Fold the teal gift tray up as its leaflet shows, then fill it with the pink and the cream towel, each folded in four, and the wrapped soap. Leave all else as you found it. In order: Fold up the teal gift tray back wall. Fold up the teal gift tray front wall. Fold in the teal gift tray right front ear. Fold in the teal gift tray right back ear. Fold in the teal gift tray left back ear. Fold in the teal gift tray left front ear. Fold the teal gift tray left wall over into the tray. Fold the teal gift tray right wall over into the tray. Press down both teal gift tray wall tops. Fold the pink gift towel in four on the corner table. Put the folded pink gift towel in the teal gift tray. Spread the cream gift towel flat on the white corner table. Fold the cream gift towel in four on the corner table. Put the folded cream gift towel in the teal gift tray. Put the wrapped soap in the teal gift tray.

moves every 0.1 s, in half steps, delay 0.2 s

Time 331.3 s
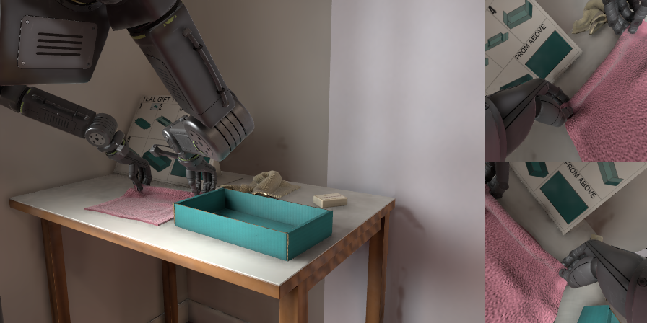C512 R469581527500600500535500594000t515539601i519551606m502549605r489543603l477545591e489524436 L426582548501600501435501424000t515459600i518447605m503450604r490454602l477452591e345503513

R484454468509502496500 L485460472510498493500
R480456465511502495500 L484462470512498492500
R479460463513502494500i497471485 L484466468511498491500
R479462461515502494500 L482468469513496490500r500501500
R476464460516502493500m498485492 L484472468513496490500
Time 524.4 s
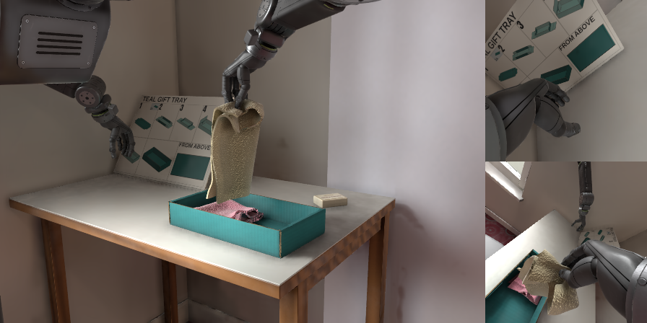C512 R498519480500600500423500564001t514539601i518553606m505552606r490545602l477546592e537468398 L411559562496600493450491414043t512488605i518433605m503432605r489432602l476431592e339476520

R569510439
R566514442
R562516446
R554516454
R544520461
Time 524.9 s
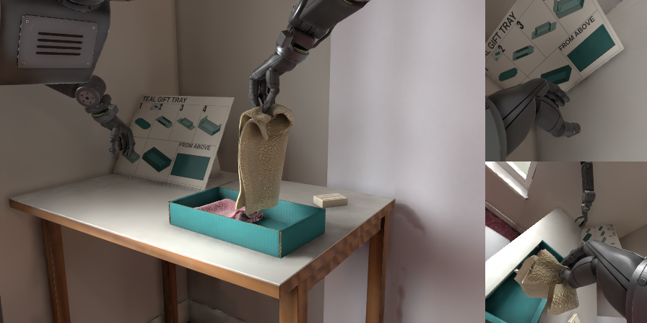C512 R512521469500600500423500564001t514539601i518553606m505552606r490545602l477546592e537468383 L411559562496600493450491414043t512488605i518433605m503432605r489432602l476431592e339476520

R535526469
R526532475
R519536483
R514534487
R509530490
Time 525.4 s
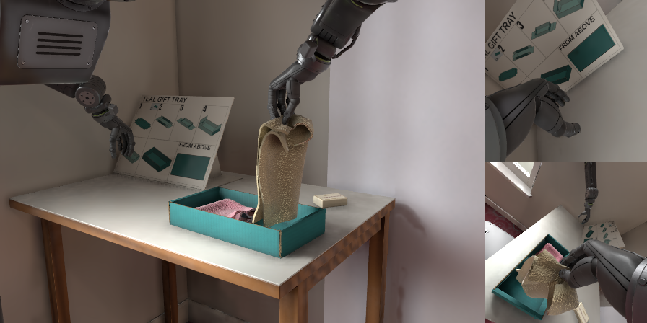C512 R520526462500600500423500564001t514539601i518553606m505552606r490545602l477546592e535469377 L411559562496600493450491414043t512488605i518433605m503432605r489432602l476431592e339476520

R506522493
hold
hold
R499502498
hold
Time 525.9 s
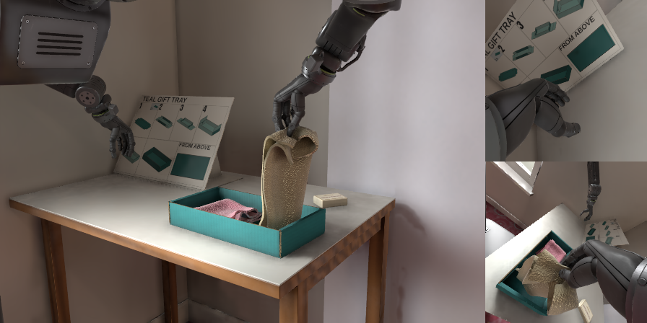C512 R522531460500600500423500564001t514539601i518553606m505552606r490545602l477546592e535470376 L411559562496600493450491414043t512488605i518433605m503432605r489432602l476431592e339476520

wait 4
R497498499
hold
R496498500
hold
hold
hold
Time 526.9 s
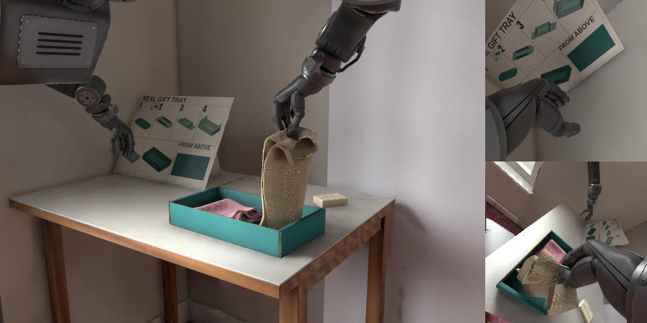C512 R522532461500600500423500564001t514539601i518553606m505552606r490545602l477546592e535470376 L411559562496600493450491414043t512488605i518433605m503432605r489432602l476431592e339476520

hold
hold
hold
hold
hold
hold
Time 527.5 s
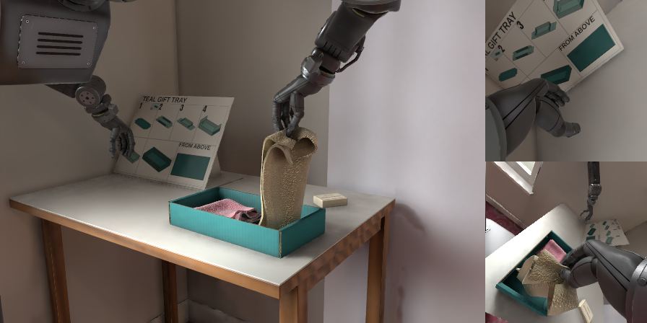C512 R522532461500600500423500564001t514539601i518553606m505552606r490545602l477546592e535470376 L411559562496600493450491414043t512488605i518433605m503432605r489432602l476431592e339476520

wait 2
R499502498
R500504500
R501510502
R500514504
R498520505
R497524508
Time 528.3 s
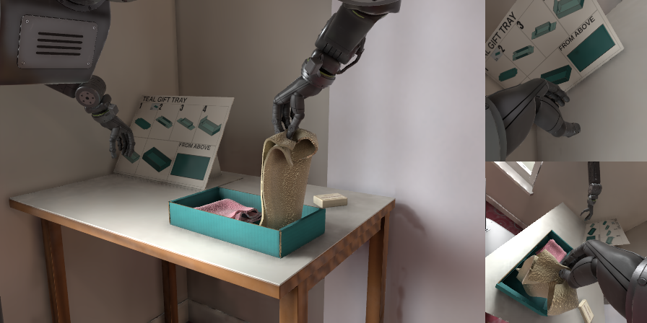C512 R522533461500600500423500564001t514539601i518553606m505552606r490545602l477546592e535470377 L411559562496600493450491414043t512488605i518433605m503432605r489432602l476431592e339476520

R490524513
R483522516
R477520521
R470518522e505504531
R467514525e505502531
